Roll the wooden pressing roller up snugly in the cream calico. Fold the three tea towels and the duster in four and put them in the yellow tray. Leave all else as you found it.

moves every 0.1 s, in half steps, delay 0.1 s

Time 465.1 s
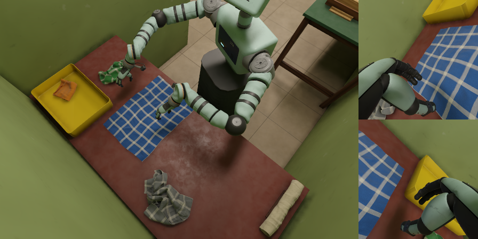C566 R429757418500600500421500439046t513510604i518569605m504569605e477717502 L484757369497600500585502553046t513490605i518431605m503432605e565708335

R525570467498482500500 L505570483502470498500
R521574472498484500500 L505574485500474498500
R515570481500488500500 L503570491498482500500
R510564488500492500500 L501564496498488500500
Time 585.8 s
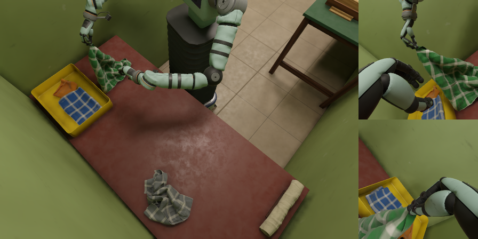C566 R389709448489598483449479416000t513538605i519538604m505543607e425686544 L436724410457586526574550455030t513482604i518439605m503440605e543700394

hold
hold
hold
hold
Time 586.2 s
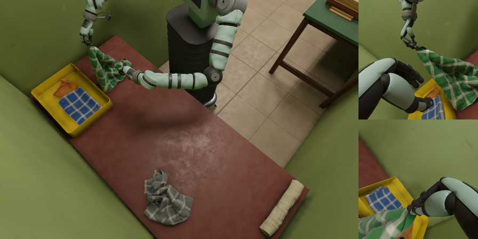C566 R389709447489598483449479416000t513538605i519538604m505543607e425686544 L436724410457586526574550455030t513482604i518439605m503440605e543700394

hold
hold
hold
hold
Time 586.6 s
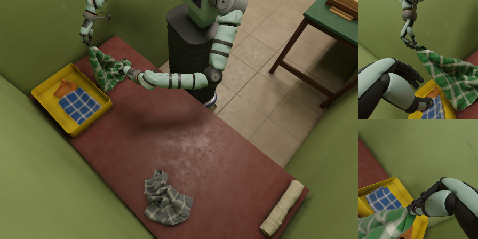C566 R389709447489598483449479416000t513538605i519538604m505543607e425686544 L436724410457586526574550455030t513482604i518439605m503440605e543700394

hold
hold
hold
hold
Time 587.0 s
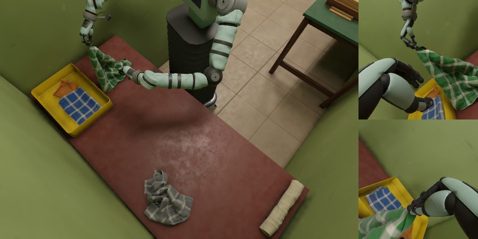C566 R389709447489598483449479416000t513538605i519538604m505543607e425686544 L436724410457586526574550455030t513482604i518439605m503440605e543700394

hold
hold
hold
hold
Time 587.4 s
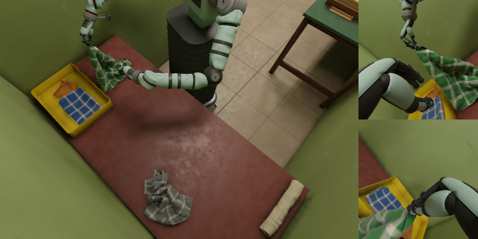C566 R389709447489598483449479416000t513538605i519538604m505543607e425686544 L436724410457586526574550455030t513482604i518439605m503440605e543700394

hold
hold
hold
hold
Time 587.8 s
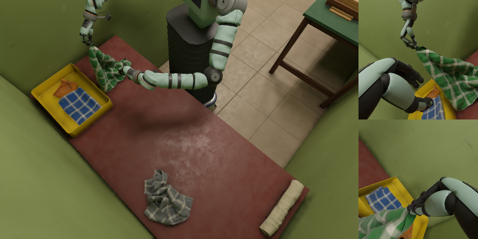C566 R389709447489598483449479416000t513538605i519538604m505543607e425686544 L436724410457586526574550455030t513482604i518439605m503440605e543700394

hold
hold
hold
hold
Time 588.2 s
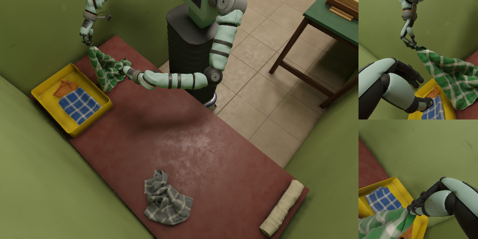C566 R389709447489598483449479416000t513538605i519538604m505543607e425686544 L436724410457586526574550455030t513482604i518439605m503440605e543700394

hold
hold
hold
hold
hold
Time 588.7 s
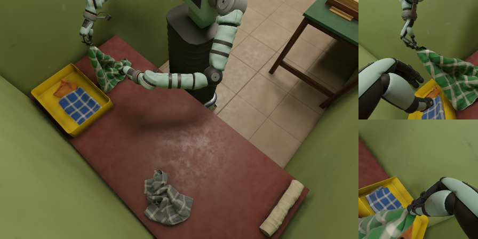C566 R389709447489598483449479416000t513538605i519538604m505543607e425686544 L436724410457586526574550455030t513482604i518439605m503440605e543700394

hold
hold
hold
R506488499498500500500 L506496501
R510478496496500503500 L512494498
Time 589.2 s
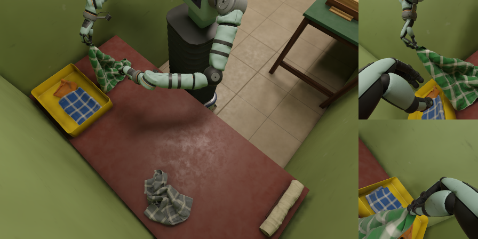C566 R389708447489598482449479416000t513538605i519538604m505543607e425686544 L436723410457586526574550455030t513482604i518439605m503440605e543700394

R515466495493502505500 L517492493
R519456493491504506500 L523490492500498500500
R523448490491504506500 L527488489
R525444490489502508500 L528486487500498500500
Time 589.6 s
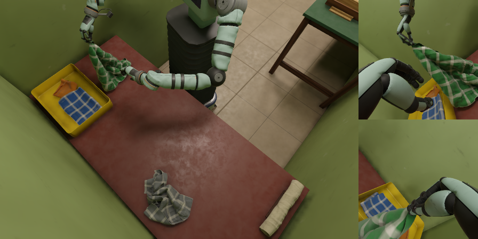C566 R392701446485596477449473419000t513538605i519538604m505543607e425685545 L440722408457587525574550456030t513482604i518439605m503440605e547700392

R524442488487502508500 L530488487
R524440488487504508500 L530488489
R524440488489504508500 L528488487500498500500
R523444490489504506500 L528488487
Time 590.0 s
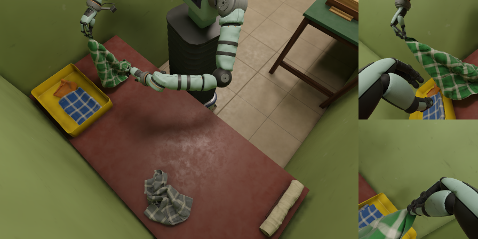C566 R397688442479593469449463423000t513537605i519538604m505543607e425684543 L447720405457587525575550456030t513482604i518439605m503440605e553699390

R523448492489504506500 L527488489
R521452492491502506500 L523490492500498498500
R515464493493502505500 L517492493
R510476496495502505500 L512494498
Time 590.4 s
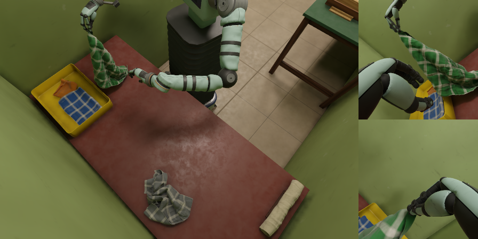C566 R402677439474589463449454427000t513537605i519538604m505543607e424682539 L452718402457587524576550458030t513482604i518439605m503440605e559697389

R504486501 L506496499
L502496502
hold
hold
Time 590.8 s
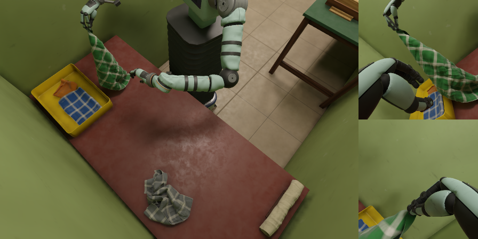C566 R402675439473588462449453428000t513537605i519538604m505543607e424682539 L453718401457587524576550458030t513482604i518439605m503440605e560697389

hold
hold
B500501500
B498505502
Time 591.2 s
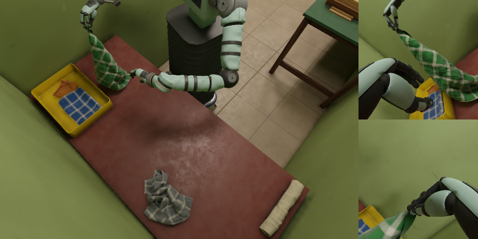C566 R402675439473588462449453428000t513537605i519538604m505543607e424682539 L453718401457587524576550458030t513482604i518439605m503440605e560697389

B496512504
B493520506
L511496494500500502500 B490528508
B487536510
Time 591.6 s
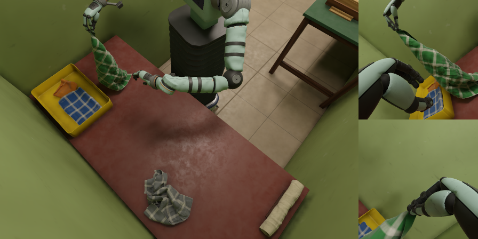C566 R407676434474588461450453427000t513537605i519538604m505543607e428682535 L459718397457587523577549459030t513482604i518439605m503440605e566697386

L510498496 B485542513
B483547515
B482552516
B480557517
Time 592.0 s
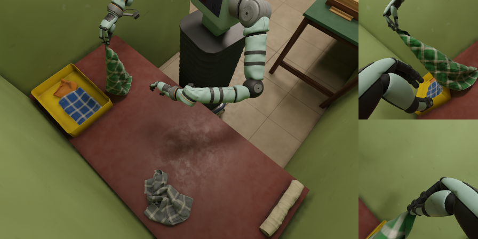C566 R428675416475588460453453425000t513537605i519538604m505543607e442682519 L481718381455587522578550462030t513482604i518439605m503440605e586697376

B478560518
B477562519
B477564520
B477565520
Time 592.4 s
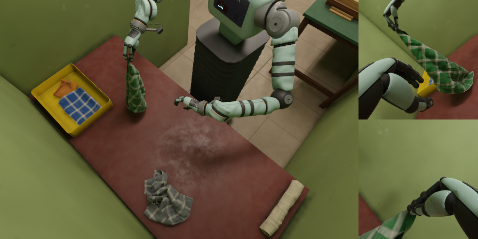C566 R460675390477588459458453422000t513537605i519538604m505543607e470682492 L516718359454587519580550467030t513482604i518439605m503440605e624697359

B477565519
B477563519
B478560519
B479557518
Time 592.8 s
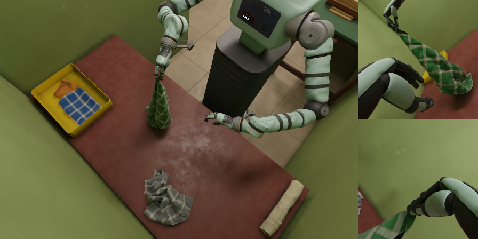C566 R488675370479588458462453420000t513537605i519538604m505543607e489682475 L545718342453587517582550471030t513482604i518439605m503440605e648697350

B480554516
B482549514
B485544513
B487537512
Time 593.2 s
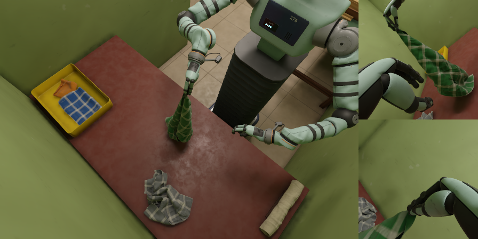C566 R515675354481588457466453419000t513537605i519538604m505543607e512682458 L573718329452587514583550475030t513482604i518439605m503440605e677697341

B489530510
B492523507
B495516504
B497508502
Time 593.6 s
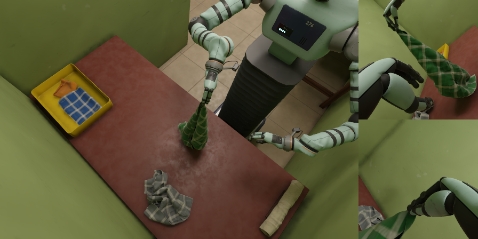C566 R530675345483588456468453418000t513537605i519538604m505543607e525682449 L588718322452587513584550478030t513482604i518439605m503440605e693697336

hold
hold
hold
hold
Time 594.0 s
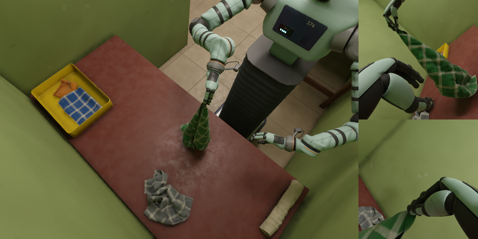C566 R530676345483588456468453418000t513537605i519538604m505543607e527682448 L589718322452587513584550478030t513482604i518439605m503440605e696697336

hold
hold
L502496502
hold
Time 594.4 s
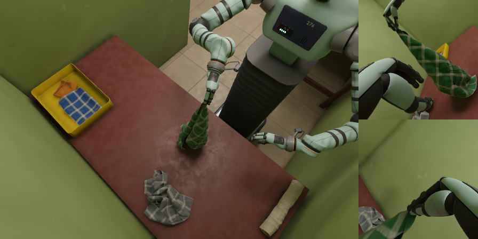C566 R531675345483588456469453418000t513537605i519538604m505543607e527682447 L589718321452587513584550478030t513482604i518439605m503440605e696697336

hold
hold
hold
hold
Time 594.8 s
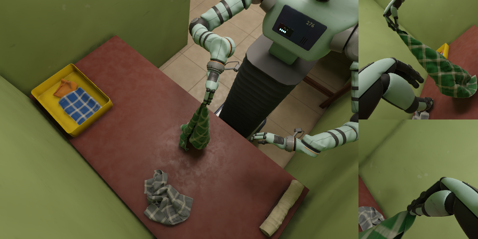C566 R530675345483588456468453418000t513537605i519538604m505543607e527682447 L589718321452587513584550478030t513482604i518439605m503440605e696697336

hold
hold
hold
hold
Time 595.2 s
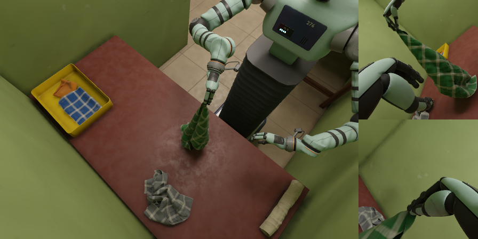C566 R530675345483588456468453418000t513537605i519538604m505543607e527682447 L589718321452587513584550478030t513482604i518439605m503440605e696697336

hold
hold
hold
hold
